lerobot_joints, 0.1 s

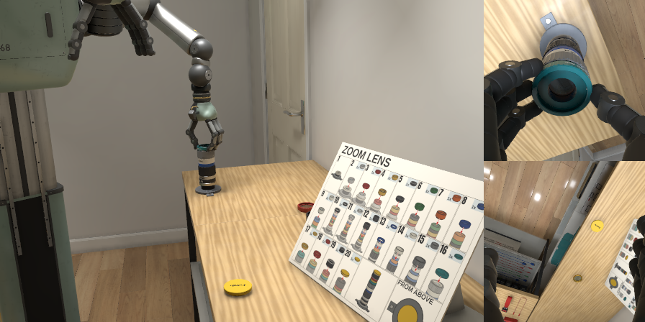R joints 135 -2 -116 81 -71 48 81, 515 45 1348, 0 0 -100, 0 100 0, 126, tips 0 -75 145, 23 74 147, 0 74 147, -23 74 147. L joints 76 135 -113 126 -57 -10 103, 83 550 1012, 0 0 -100, -89 -45 0, 50, tips 0 32 145, 23 -28 146, 0 -36 147, -23 -28 146. Torso joints 923. Base. Camera 1449 -395 1363, -76 61 -24, 64 77 -5
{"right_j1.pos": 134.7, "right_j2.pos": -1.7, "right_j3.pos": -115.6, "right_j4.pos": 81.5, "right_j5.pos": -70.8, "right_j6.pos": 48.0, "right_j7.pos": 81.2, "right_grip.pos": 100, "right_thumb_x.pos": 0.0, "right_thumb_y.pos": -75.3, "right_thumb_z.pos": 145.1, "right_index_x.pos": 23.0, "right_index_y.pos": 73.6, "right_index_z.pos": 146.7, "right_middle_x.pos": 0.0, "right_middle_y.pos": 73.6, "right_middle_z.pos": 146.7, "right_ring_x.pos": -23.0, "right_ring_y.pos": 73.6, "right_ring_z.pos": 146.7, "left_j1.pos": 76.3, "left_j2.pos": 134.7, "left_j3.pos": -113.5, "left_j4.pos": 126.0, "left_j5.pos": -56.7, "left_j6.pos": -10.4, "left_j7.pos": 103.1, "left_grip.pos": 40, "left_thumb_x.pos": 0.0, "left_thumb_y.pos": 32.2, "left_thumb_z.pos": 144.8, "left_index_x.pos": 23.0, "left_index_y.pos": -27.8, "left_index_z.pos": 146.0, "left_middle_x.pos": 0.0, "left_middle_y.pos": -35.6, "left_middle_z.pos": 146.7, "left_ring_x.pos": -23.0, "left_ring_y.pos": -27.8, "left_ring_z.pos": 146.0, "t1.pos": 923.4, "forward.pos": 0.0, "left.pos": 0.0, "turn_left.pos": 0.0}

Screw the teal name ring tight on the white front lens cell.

{"right_j1.pos": 134.4, "right_j2.pos": -1.6, "right_j3.pos": -115.6, "right_j4.pos": 81.7, "right_j5.pos": -70.7, "right_j6.pos": 47.7, "right_j7.pos": 81.4, "right_grip.pos": 100, "right_thumb_x.pos": 0.0, "right_thumb_y.pos": -75.3, "right_thumb_z.pos": 145.1, "right_index_x.pos": 23.0, "right_index_y.pos": 73.6, "right_index_z.pos": 146.8, "right_middle_x.pos": 0.0, "right_middle_y.pos": 73.6, "right_middle_z.pos": 146.8, "right_ring_x.pos": -23.0, "right_ring_y.pos": 73.6, "right_ring_z.pos": 146.8, "left_j1.pos": 74.1, "left_j2.pos": 133.5, "left_j3.pos": -113.4, "left_j4.pos": 125.6, "left_j5.pos": -54.7, "left_j6.pos": -9.9, "left_j7.pos": 77.7, "left_grip.pos": 28, "left_thumb_x.pos": 0.0, "left_thumb_y.pos": 16.5, "left_thumb_z.pos": 140.9, "left_index_x.pos": 23.0, "left_index_y.pos": -21.4, "left_index_z.pos": 144.7, "left_middle_x.pos": 0.0, "left_middle_y.pos": -23.9, "left_middle_z.pos": 144.9, "left_ring_x.pos": -23.0, "left_ring_y.pos": -21.1, "left_ring_z.pos": 144.5, "t1.pos": 925.6, "forward.pos": 0.1, "left.pos": 0.0, "turn_left.pos": 0.0}
